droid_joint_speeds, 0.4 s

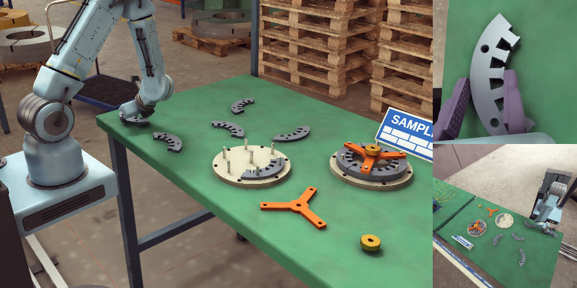R joints -2 35 -5 136 61 60 -6, 401 128 21, -6 73 -68, 100 8 0, 38. Torso joints 498. Base. Camera -343 -1116 636, 59 66 -46, 74 -68 -2

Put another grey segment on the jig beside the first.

[0.31, -0.30, -0.19, 0.00, -0.49, 0.26, 0.23, 0.63, -0.001, 0.000, 0.000, 0.000]
